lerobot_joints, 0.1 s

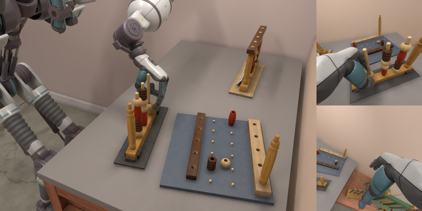R joints 130 64 -50 105 -98 107 -145, 644 -391 512, 0 0 -100, 100 0 0, 119, tips 21 -14 152, 30 130 154, 6 130 155. L joints 131 43 -112 133 44 -67 125, 616 13 85, 4 -39 -92, -97 -22 6, 13, tips 22 -34 153, 23 -79 155, 9 -55 83. Torso joints 377. Base. Camera 1012 -674 627, -38 73 -57, 89 46 0
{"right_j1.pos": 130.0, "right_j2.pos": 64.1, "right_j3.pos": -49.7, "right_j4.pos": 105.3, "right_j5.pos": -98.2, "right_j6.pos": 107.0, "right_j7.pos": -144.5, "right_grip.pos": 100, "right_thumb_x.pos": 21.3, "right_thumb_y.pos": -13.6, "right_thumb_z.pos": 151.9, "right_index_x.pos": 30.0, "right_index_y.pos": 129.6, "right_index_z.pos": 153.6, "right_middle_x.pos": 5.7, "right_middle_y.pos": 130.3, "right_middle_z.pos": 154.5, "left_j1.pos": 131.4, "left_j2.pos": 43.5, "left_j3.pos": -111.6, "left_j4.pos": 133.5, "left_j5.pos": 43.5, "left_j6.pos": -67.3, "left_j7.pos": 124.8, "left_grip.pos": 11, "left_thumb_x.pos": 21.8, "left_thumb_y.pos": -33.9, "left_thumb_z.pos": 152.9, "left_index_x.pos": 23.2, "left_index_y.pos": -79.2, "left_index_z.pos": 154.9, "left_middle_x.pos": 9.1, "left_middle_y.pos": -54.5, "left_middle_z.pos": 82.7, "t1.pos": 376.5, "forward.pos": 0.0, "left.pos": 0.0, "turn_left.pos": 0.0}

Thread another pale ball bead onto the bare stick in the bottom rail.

{"right_j1.pos": 129.8, "right_j2.pos": 64.3, "right_j3.pos": -49.7, "right_j4.pos": 105.5, "right_j5.pos": -98.2, "right_j6.pos": 106.8, "right_j7.pos": -144.4, "right_grip.pos": 100, "right_thumb_x.pos": 21.2, "right_thumb_y.pos": -13.5, "right_thumb_z.pos": 151.9, "right_index_x.pos": 30.0, "right_index_y.pos": 129.5, "right_index_z.pos": 153.6, "right_middle_x.pos": 5.7, "right_middle_y.pos": 130.2, "right_middle_z.pos": 154.5, "left_j1.pos": 128.8, "left_j2.pos": 43.2, "left_j3.pos": -112.2, "left_j4.pos": 133.0, "left_j5.pos": 40.4, "left_j6.pos": -67.3, "left_j7.pos": 125.6, "left_grip.pos": 0, "left_thumb_x.pos": 22.1, "left_thumb_y.pos": -38.0, "left_thumb_z.pos": 152.0, "left_index_x.pos": 23.3, "left_index_y.pos": -75.2, "left_index_z.pos": 153.9, "left_middle_x.pos": 9.1, "left_middle_y.pos": -54.6, "left_middle_z.pos": 82.9, "t1.pos": 378.6, "forward.pos": 0.0, "left.pos": 0.0, "turn_left.pos": 0.0}
